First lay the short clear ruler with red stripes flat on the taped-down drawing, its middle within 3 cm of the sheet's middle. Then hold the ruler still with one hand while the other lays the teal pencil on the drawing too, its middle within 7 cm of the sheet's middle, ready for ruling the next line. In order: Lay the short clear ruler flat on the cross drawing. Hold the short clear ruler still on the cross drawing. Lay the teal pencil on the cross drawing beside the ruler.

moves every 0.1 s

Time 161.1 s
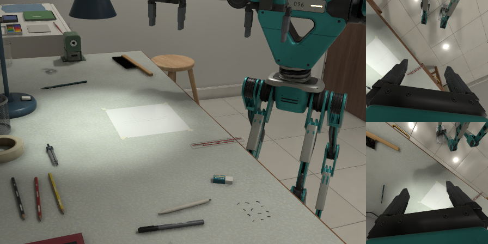C525 R491589631500600500591500459094e490548703 L564582574500600500591500459094e637531567

R500500500500500500464
R498501497498501501500
R495502493495502503500
R492504489491502505500
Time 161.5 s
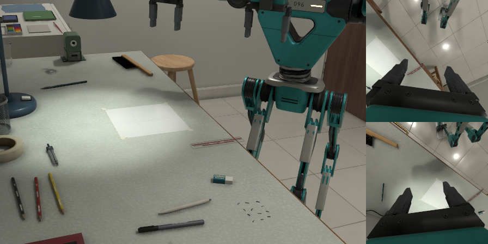C525 R490590628497600495591501458074e489550703 L564582574500600500591500459094e637531567

R488506485488503506500e496525503
R486507481486505507500e499517506
R486506480485505509500e503505510
R486505480484505509500e506496512
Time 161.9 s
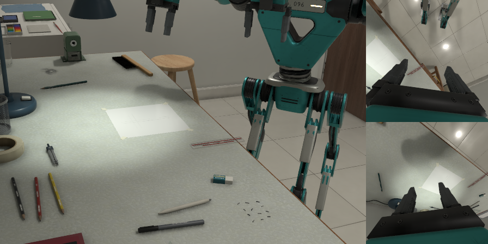C525 R484593620484595474587502451058e489557706 L564582574500600500591500459094e637531567

R485506480484505508500e508489512
R487508477485505508500
R491510473486507507500
R500512471491507504500
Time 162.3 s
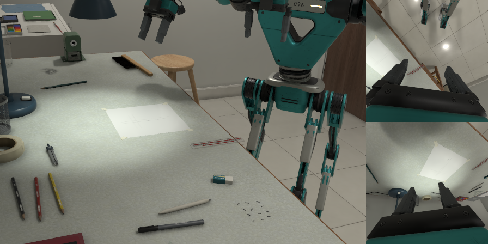C525 R479597609470585457582500443058e490556707 L564582574500600500591500459094e637531567

R508513474498506500500e481565461
R513513478502506497500e487564453
R516513476503506496500e494549449
R522517470505507494500e499541441
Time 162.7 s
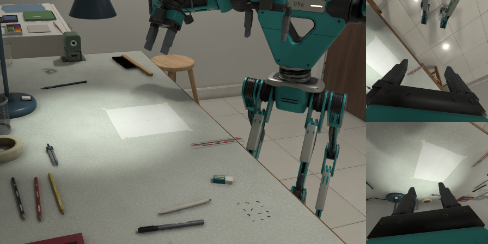C525 R485603598471588462577497436058e484582688 L564582574500600500591500459094e637531567

R526521464506508493500e504532437
R529522462506508493500e507517440
R529521462506508493500e506502450
R528521463506508493500e508497454
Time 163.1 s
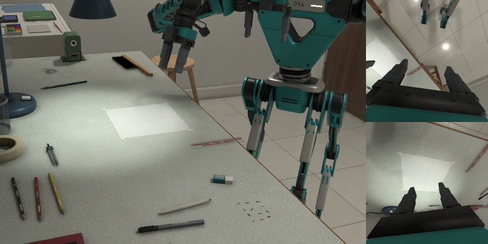C525 R498612581477594474567496426058e486590662 L564582574500600500591500459094e637531567

R528521463505509493500e511496456
R528521463505509493500e516500456
R528521463505509493500e521504456
R528521463505509493500e526507457
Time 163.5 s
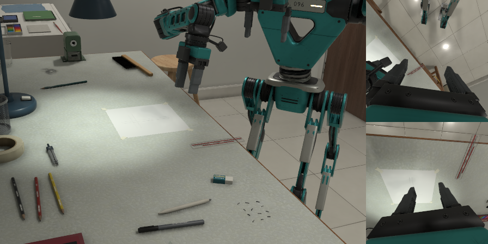C525 R510622564484598485556497417058e493590641 L564582574500600500591500459094e637531567

R528521462505508492500
R529522462505508492500
R528522463505509493500
R528521464505509493500
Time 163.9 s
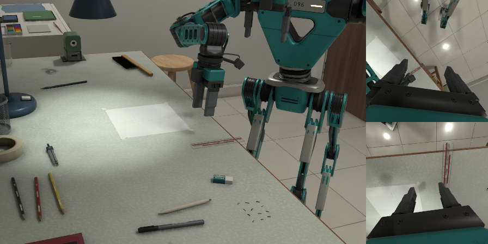C525 R522631548493600496544499410058e507591622 L564582574500600500591500459094e637531567

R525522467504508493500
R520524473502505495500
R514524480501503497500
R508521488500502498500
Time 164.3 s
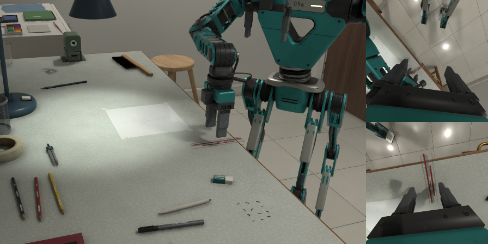C525 R530641537499600501537501407058e523589610 L564582574500600500591500459094e637531567

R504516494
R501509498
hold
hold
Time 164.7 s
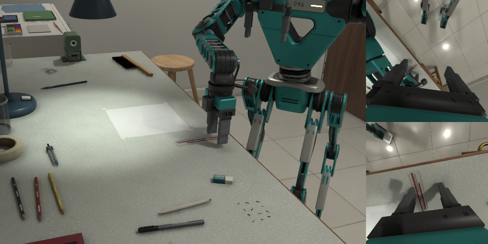C525 R531644536500600500537500407058e526590609 L564582574500600500591500459094e637531567

hold
hold
hold
R493500501
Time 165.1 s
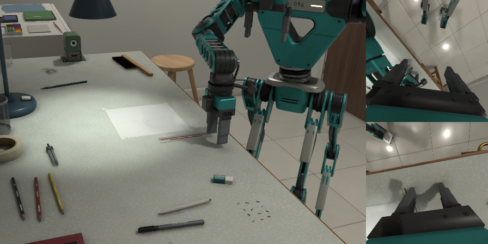C525 R531644536500600500537500407058e525590609 L564582574500600500591500459094e637531567

R486500503
R481499505
R481499506500501499500
R484500504
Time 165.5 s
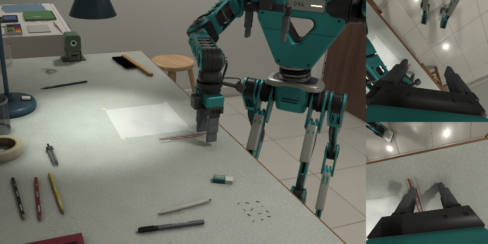C525 R523644538501600500536500407058e521590612 L564582574500600500591500459094e637531567

R489500503
R494500501
hold
R500500500
hold
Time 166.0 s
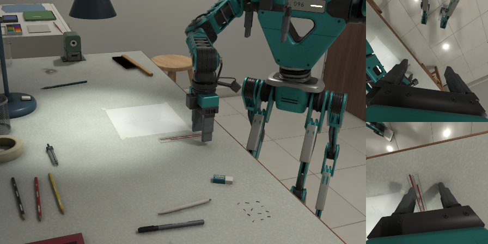C525 R521644539501600500536500407058e520590612 L564582574500600500591500459094e637531567

R499500501
R492500503
R485500505
R481500506500499500500
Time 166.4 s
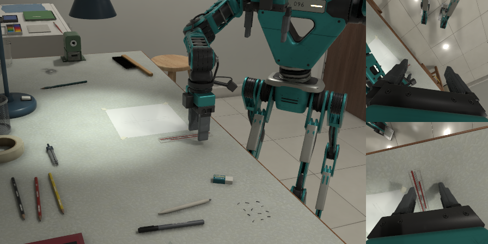C525 R517644540501600500536500407058e518590614 L564582574500600500591500459094e637531567

R480500506500499501500
R483500505
R487500504
hold
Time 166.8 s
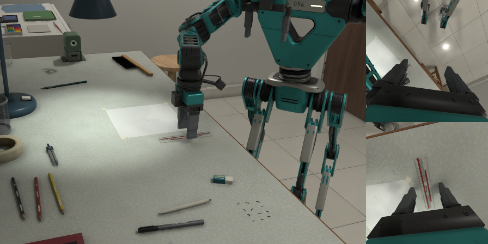C525 R510644542500600500537500407058e514589616 L564582574500600500591500459094e637531567

R498499500
hold
R500500500
hold
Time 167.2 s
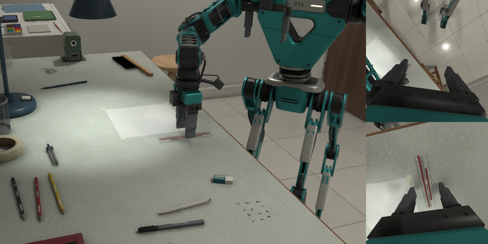C525 R509643542500600500537500407058e514589616 L564582574500600500591500459094e637531567

R501503500
R501505500
R500505500500501500500
R500505500
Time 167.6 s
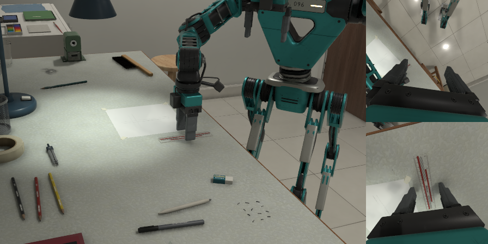C525 R509645542500600500536500407058e515590616 L564582574500600500591500459094e637531567

R501505500
R501505500
R500505500
R500505500
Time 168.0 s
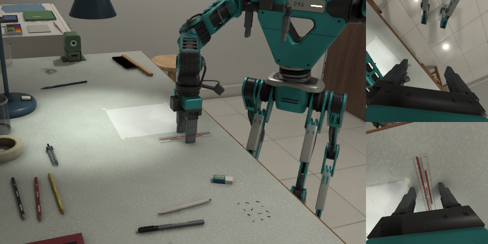C525 R510647542500600500536500407058e515591616 L564582574500600500591500459094e637531567

R500505500
R500507500
R500500500
hold
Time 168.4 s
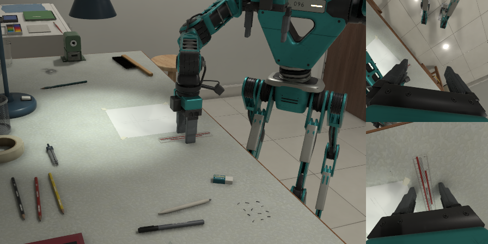C525 R509647542500600500536500407058e515590616 L564582574500600500591500459094e637531567

hold
hold
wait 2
R500500500500500499462
hold
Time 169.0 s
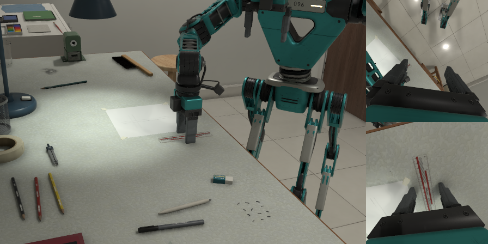C525 R510647542500600500536500407058e515591616 L564582574500600500591500459094e637531567

hold
hold
hold
hold
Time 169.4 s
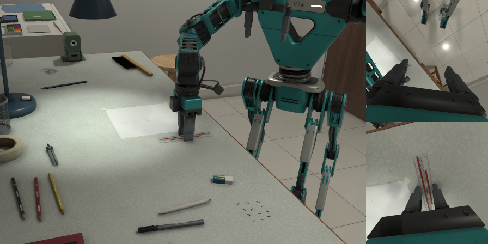C525 R510647542501600500536500407029e515590616 L564582574500600500591500459094e637531567

hold
hold
R500496501
R499489501
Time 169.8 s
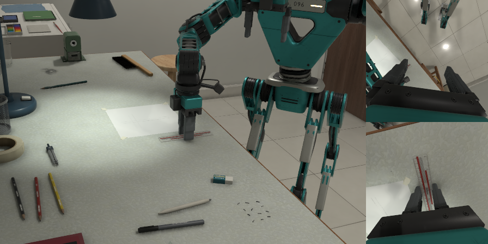C525 R510646542501600500536500407029e515590616 L564582574500600500591500459094e637531567

R497483502
R496481504
R496486504
R498494502
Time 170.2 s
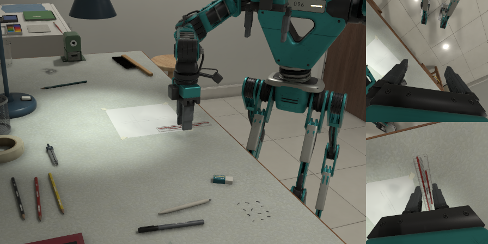C525 R508639544501600500536500407029e512588617 L564582574500600500591500459094e637531567

hold
hold
hold
R493500507
R485500515
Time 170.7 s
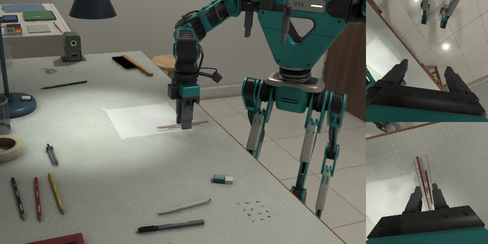C525 R507639545500600500536500407029e510588619 L564582574500600500591500459094e637531567

R477501524
R471500530501500500500
R467500533
R467500534
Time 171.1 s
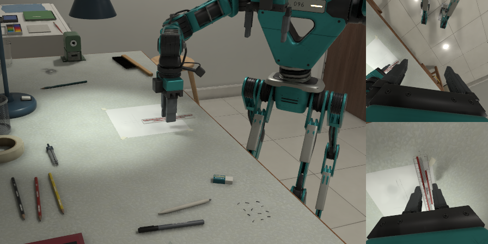C525 R495639557500600500536500407029e500590631 L564582574500600500591500459094e637531567

R468501533500500501500
R471504530
R479512521
R488518512
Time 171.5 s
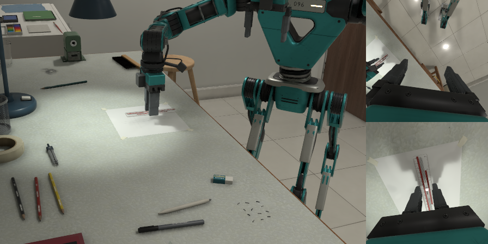C525 R483641569499600500536500407029e492591643 L564582574500600500591500459094e637531567

R495517506
R498512501
R500506500
hold
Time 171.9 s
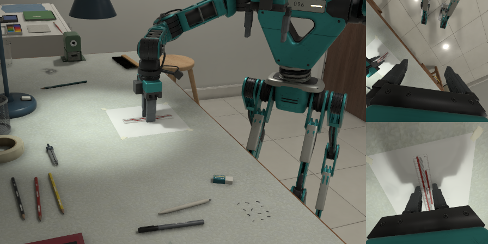C525 R481647572499600500536501407029e492593644 L564582574500600500591500459094e637531567

R500501500
hold
R500501500500500500515 L500500500500500500460
L497502500499501501460
L492506499498503502460
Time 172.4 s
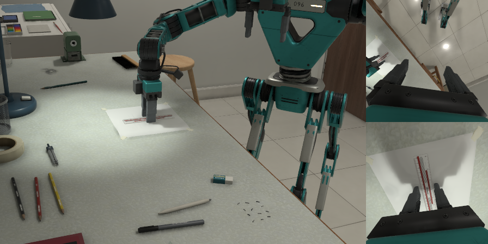C525 R481647572499600500536500407041e492593645 L563582574499600499591501459086e637531567

L486512499497506503460
L481516499495509505460
L477518499494510507468
L474519499493511507500
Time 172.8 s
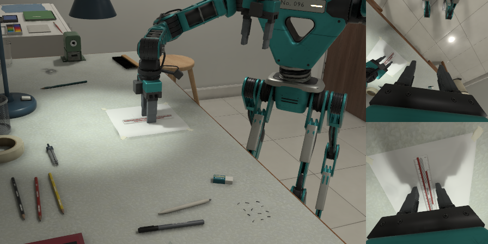C525 R481647572499600500536500407043e492593645 L556589574491599493585504448050e633534567

R499495500e501502500 L473521499493512507500
R497486502500500501500 L473521499493512508500
R487481509499499503500 L474520499493511508500
R473480520496498506500 L473520500493511508500
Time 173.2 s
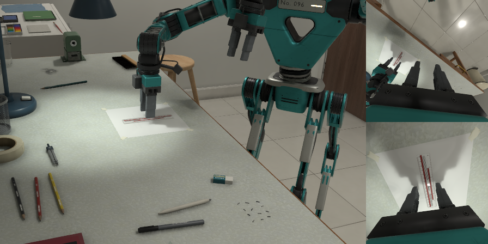C525 R479642573497600499537501407044e491592647 L544598573478597485574506433036e627539567

R464484528495497509500 L472520500493512507500
R459487530495497510500 L473520500493512507500
R457491531495497510500 L474520500494511508500
R457497533495497510500 L474520500493511508500
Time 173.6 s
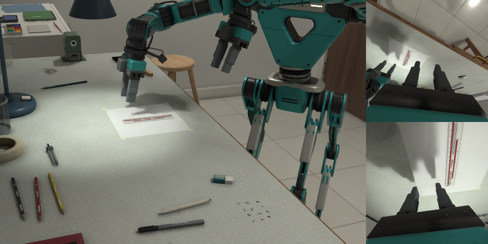C525 R461636587483598491541499409044e485587664 L531607574465592481560506420036e622545568

R457499533494497510500 L473520500493512508500
R456500533494497510500 L473520500493512508500
R456500533495497511500 L473520500493511508500
R457499533495497511500 L473519501493511507500
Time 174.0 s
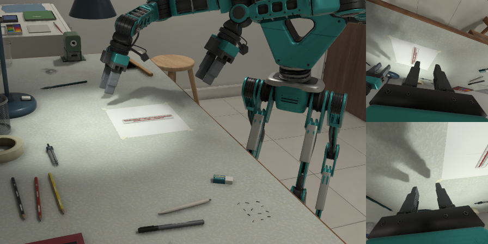C525 R442636602468593482546498411044e483582682 L519616574451585479544503410036e616553569

R457499533494497510500 L474519501493511507500
R457500533494497510500 L474519500493512508500
R457500533495497510500 L473520500493512508500
R457499533495497510500 L473520501493511508500
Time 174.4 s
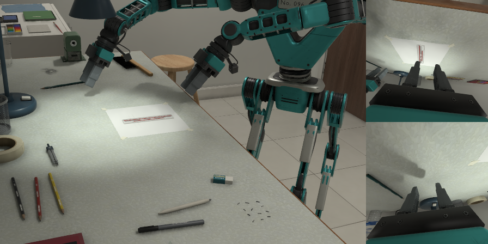C525 R423636616455585473550499413044e484576694 L507625574438576481527498404036e610561572

R457498533494497511500 L475520501494511507500
R459499532494497511500 L476520501494510506500
R463501529495498509500 L480521500495508505500
R468505524496498507500 L486522500497505504500
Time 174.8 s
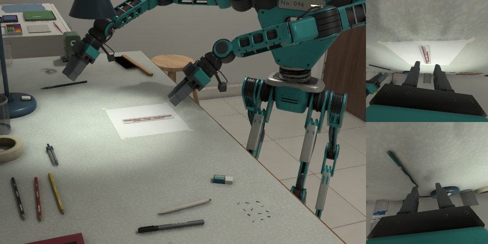C525 R405636631444575464554499416044e486572700 L497634575429568485512491401036e605571577

R477509517498499505500 L491519499498502503500
R487512511 L495515500499501501500
R494509506 L498509500
R498504502 L499504500
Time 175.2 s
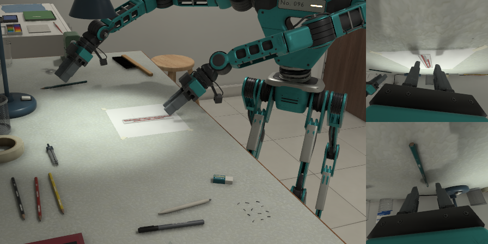C525 R398640636441571462555500416044e485574699 L494641575427567485510489401036e603577580

hold
hold
R500501499499500500500 L501500500500500500464
R500504499 L500502500
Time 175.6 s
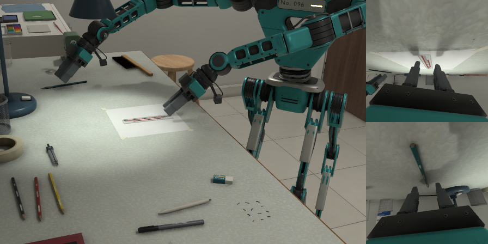C525 R398640636441571461555500416044e485574698 L494641575427567485510489401035e603578580

R500507498 L500504500
R500508498499500501500 L500504500
R500508500 L500504500
R500507500 L500503500e501506500
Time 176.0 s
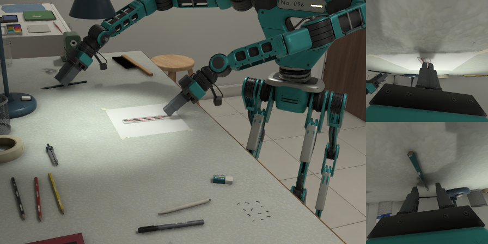C525 R398643636441570461555499416044e485576698 L494643575427566485510489401000e603579581

R500505500 L500502500e503508499
Le502505499
hold
R500500500
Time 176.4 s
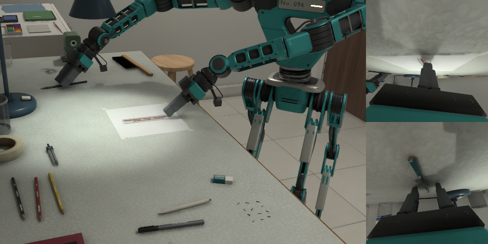C525 R398645636441570461555499416044e485577697 L494643575427567485510489401000e603581580

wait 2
L500502500
L499503501501500500500
L499502501
L500501500
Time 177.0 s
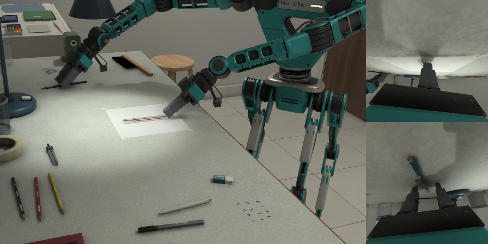C525 R398645636441570461555499416044e485577697 L494644575427567486510490401000e603582581

hold
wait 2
R500500500500500500460 L500501500
R500500500500500500460
R500500500500500500460
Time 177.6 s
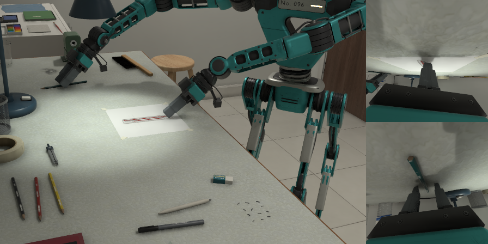C525 R398645636441570461555499416034e485577697 L494644575427567486510490401000e603582581

R500500500500500500466
L500502500
hold
L500501500
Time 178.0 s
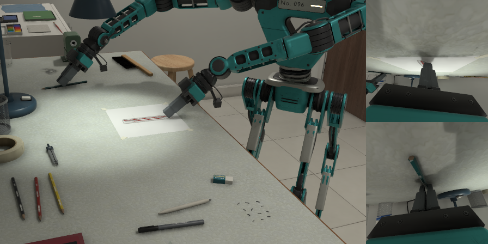C525 R398645636441570461555499416007e485577697 L494644575427566486510490401000e603582581

hold
R500496500
R501489499
R502483497
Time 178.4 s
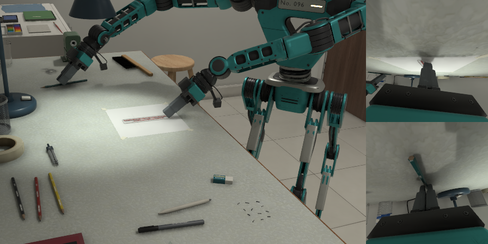C525 R398642636441570461555499416006e485575698 L494644575427566486510490401000e603582581

R504482496
R503486497
hold
R500499500
